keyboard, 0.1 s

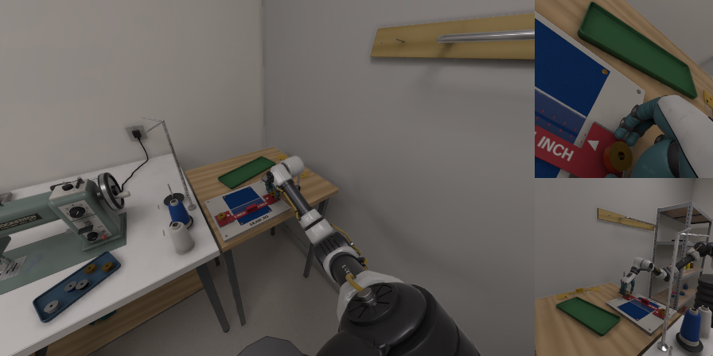R 27 540 640, 0 100 0, -48 0 88, 40, tips 15 19 124, 24 74 126, 6 74 125, -10 40 65, -21 39 58. Base. Head -38 35. Camera 566, 0 58 82, 100 0 0

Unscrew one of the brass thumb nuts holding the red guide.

> d1 w7
